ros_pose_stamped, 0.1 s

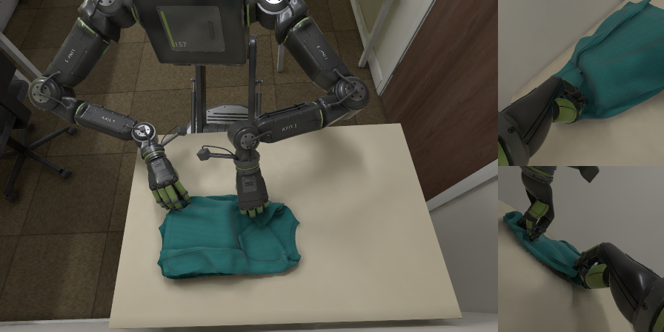R 521 -14 35, 60 38 -70, 60 37 71, 0, tips 15 57 116, 28 53 124, 3 61 126, -12 52 119, -28 55 109. L 516 166 22, -1 0 -100, -98 -19 0, 0, tips 17 -56 117, 23 -60 126, 4 -53 123, -13 -52 122, -28 -54 109. Base. Camera 759 220 780, -43 -7 -90, -7 100 -4
right_pose: {position: {x: 0.5210, y: -0.0138, z: 0.0348}, orientation: {x: 0.450, y: 0.806, z: 0.338, w: 0.184}}
right_gripper: {position: 0.0000}
right_thumb: {thumb_x: 0.0148, thumb_y: 0.0570, thumb_z: 0.1159}
right_index: {index_x: 0.0279, index_y: 0.0528, index_z: 0.1237}
right_middle: {middle_x: 0.0034, middle_y: 0.0609, middle_z: 0.1257}
right_ring: {ring_x: -0.0119, ring_y: 0.0517, ring_z: 0.1194}
right_little: {little_x: -0.0280, little_y: 0.0552, little_z: 0.1094}
left_pose: {position: {x: 0.5164, y: 0.1664, z: 0.0224}, orientation: {x: 0.772, y: -0.635, z: -0.004, w: 0.000}}
left_gripper: {position: 0.0000}
left_thumb: {thumb_x: 0.0174, thumb_y: -0.0559, thumb_z: 0.1168}
left_index: {index_x: 0.0234, index_y: -0.0600, index_z: 0.1263}
left_middle: {middle_x: 0.0045, middle_y: -0.0535, middle_z: 0.1232}
left_ring: {ring_x: -0.0128, ring_y: -0.0522, ring_z: 0.1218}
left_little: {little_x: -0.0277, little_y: -0.0539, little_z: 0.1093}
base: {forward: 0.0000, left: 0.0000, turn_left: 0.000}

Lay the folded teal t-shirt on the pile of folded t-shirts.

right_pose: {position: {x: 0.5208, y: -0.0136, z: 0.0354}, orientation: {x: 0.450, y: 0.806, z: 0.338, w: 0.183}}
right_thumb: {thumb_x: 0.0201, thumb_y: 0.0765, thumb_z: 0.1029}
right_index: {index_x: 0.0196, index_y: 0.0354, index_z: 0.1156}
right_middle: {middle_x: 0.0046, middle_y: 0.0454, middle_z: 0.1189}
right_ring: {ring_x: -0.0118, ring_y: 0.0507, ring_z: 0.1194}
right_little: {little_x: -0.0279, little_y: 0.0545, little_z: 0.1094}
left_pose: {position: {x: 0.5161, y: 0.1666, z: 0.0226}, orientation: {x: 0.773, y: -0.635, z: -0.003, w: 0.000}}
left_thumb: {thumb_x: 0.0205, thumb_y: -0.0774, thumb_z: 0.1021}
left_index: {index_x: 0.0194, index_y: -0.0338, index_z: 0.1141}
left_middle: {middle_x: 0.0044, middle_y: -0.0445, middle_z: 0.1192}
left_ring: {ring_x: -0.0128, ring_y: -0.0519, ring_z: 0.1218}
left_little: {little_x: -0.0277, little_y: -0.0538, little_z: 0.1093}
base: {forward: 0.0000, left: 0.0001, turn_left: 0.000}
